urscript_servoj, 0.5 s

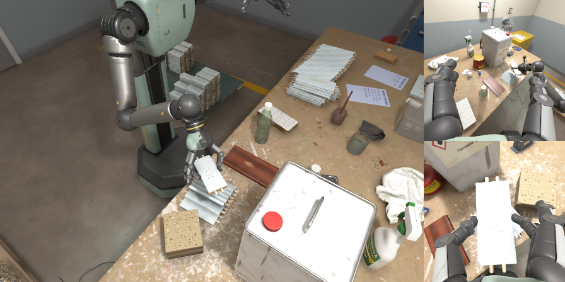R joints 14 25 -7 116 33 -94 98, 606 -404 173, 58 -32 -75, -51 -86 -3, 59, tips 0 -39 145, 23 79 145, 0 38 146, -23 79 145. L joints 88 54 -40 133 -68 -6 -141, 508 63 525, 62 -69 -36, -72 -69 8, 126, tips 0 76 145, 23 -74 147, 0 -74 147, -23 -103 129. Torso joints 760. Camera 910 -822 938, -37 53 -76, 81 58 1
servoj([0.2525, 0.4448, -0.1268, 2.0256, 0.5823, -1.6405, 1.7163]) # right
rq_move(136) # right
set_thumb([0.000, -0.039, 0.145]) # right
set_index([0.023, 0.079, 0.145]) # right
set_middle([0.000, 0.038, 0.146]) # right
set_ring([-0.023, 0.079, 0.145]) # right
servoj([1.5272, 0.9354, -0.6909, 2.3275, -1.1949, -0.1014, -2.4531]) # left
rq_move(0) # left
set_thumb([0.000, 0.076, 0.145]) # left
set_index([0.023, -0.074, 0.147]) # left
set_middle([0.000, -0.074, 0.147]) # left
set_ring([-0.023, -0.103, 0.129]) # left
set_torso([0.760])

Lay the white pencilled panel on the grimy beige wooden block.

servoj([0.3506, 0.4088, 0.0916, 1.7552, 0.5573, -1.6017, 1.5785]) # right
rq_move(166) # right
set_thumb([0.000, -0.002, 0.132]) # right
set_index([0.023, 0.080, 0.144]) # right
set_middle([0.000, -0.013, 0.124]) # right
set_ring([-0.023, 0.080, 0.144]) # right
servoj([1.5275, 0.9357, -0.6906, 2.3283, -1.1951, -0.1013, -2.4524]) # left
